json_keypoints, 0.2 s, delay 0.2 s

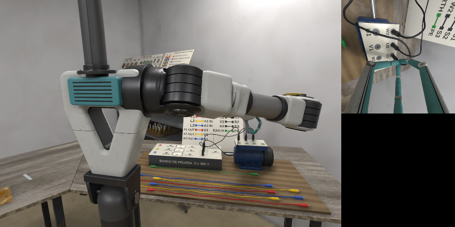R 716 -465 1104, 54 -27 -80, 71 -35 60, 0, tips 0 -3 197, 4 3 201, -5 3 200. Base. Camera -462 -307 1461, 94 26 -21, 26 -97 -3
{"arm": {"points": [650.9, -432.2, 1199.7, 708.5, -461.5, 1098.1, 722.8, -468.5, 1110.2], "thumb": [0.0, -2.8, 197.3], "index": [4.5, 2.7, 200.5], "middle": [-4.9, 3.2, 200.1]}, "base": [0.0, 0.0, 0.000]}

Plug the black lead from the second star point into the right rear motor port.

{"arm": {"points": [648.5, -431.8, 1179.1, 692.5, -454.7, 1066.4, 732.5, -474.4, 1099.8], "thumb": [0.0, 13.7, 190.6], "index": [-24.6, -14.0, 184.4], "middle": [22.4, -13.5, 185.0]}, "base": [0.0, 0.1, 0.000]}
